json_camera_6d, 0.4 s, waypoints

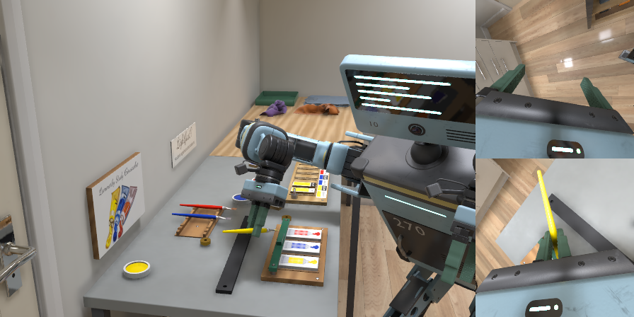R 38 178 1216, -28 95 -16, -68 -8 73, 11. L 393 209 886, -30 95 3, 61 16 77, 110. Base. Camera 644, -1 -95 -30
{"right": {"position": [0.038, 0.178, 1.216], "rotation": [-0.674, -0.312, -0.669, -0.683, -0.080, 0.726], "gripper": 0.011}, "left": {"position": [0.393, 0.209, 0.886], "rotation": [-0.734, -0.251, 0.632, 0.611, 0.164, 0.774], "gripper": 0.110}, "base": [0.000, 0.000, 0.000]}

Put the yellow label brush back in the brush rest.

{"right": {"position": [-0.042, 0.161, 1.305], "rotation": [-0.912, -0.222, -0.345, -0.316, -0.156, 0.936], "gripper": 0.000}, "left": {"position": [0.393, 0.209, 0.885], "rotation": [-0.734, -0.256, 0.629, 0.609, 0.162, 0.777], "gripper": 0.110}, "base": [0.000, 0.000, 0.000]}
